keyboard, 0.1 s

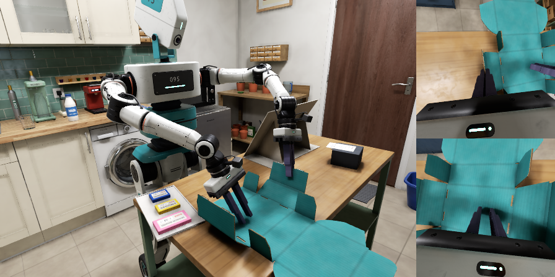R 95 482 635, 42 90 -9, -72 27 -64, 23. L 285 419 790, 0 93 -38, -72 -26 -64, 2. Base. Camera 504, -1 32 95, 100 4 0

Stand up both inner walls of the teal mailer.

L> a5 r7 s5 i2 l2 x2
